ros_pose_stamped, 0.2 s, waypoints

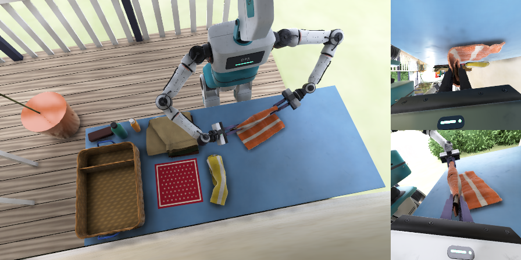R 402 -69 60, -24 90 -37, 93 10 -36, 16. L 345 165 59, 22 -90 -38, 96 26 -6, 16. Base. Camera 850 -400 1296, -37 6 -93, 22 98 -3
right_pose: {position: {x: 0.4019, y: -0.0686, z: 0.0597}, orientation: {x: -0.625, y: -0.544, z: -0.248, w: 0.502}}
right_gripper: {position: 0.0159}
left_pose: {position: {x: 0.3448, y: 0.1649, z: 0.0590}, orientation: {x: 0.492, y: 0.669, z: -0.356, w: 0.428}}
left_gripper: {position: 0.0161}
base: {forward: 0.0000, left: 0.0000, turn_left: 0.000}

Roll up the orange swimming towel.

right_pose: {position: {x: 0.4093, y: -0.0690, z: 0.0676}, orientation: {x: -0.654, y: -0.489, z: -0.228, w: 0.530}}
right_gripper: {position: 0.0131}
left_pose: {position: {x: 0.3567, y: 0.1665, z: 0.0670}, orientation: {x: 0.471, y: 0.670, z: -0.386, w: 0.424}}
left_gripper: {position: 0.0138}
base: {forward: 0.0000, left: -0.0001, turn_left: 0.000}
